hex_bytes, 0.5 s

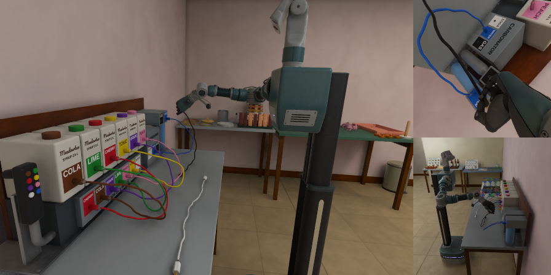R -163 180 1462, -40 40 82, -65 50 -56, 4, tips 18 33 106, 19 59 108, 6 46 62, -10 43 55, -22 42 50. Base. Camera 1290, 1 23 97, 100 -3 0

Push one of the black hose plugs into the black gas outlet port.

8349CB83555773246FFFF800800800800800800800800800800800800800800800800800800
